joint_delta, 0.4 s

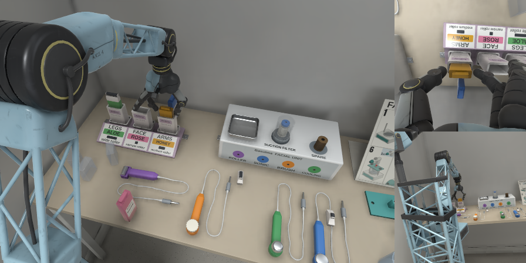R joints -22 26 -6 94 5 60 -93, 707 207 149, -1 2 -100, -29 96 2, 61, tips 0 -43 176, 30 111 168, 0 41 178, -30 109 169. Torso joints 331. Camera 163 -264 831, 56 34 -75, 52 -86 -1

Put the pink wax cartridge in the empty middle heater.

R476425477549497535515493t500505500i500514488m500495500r500515488
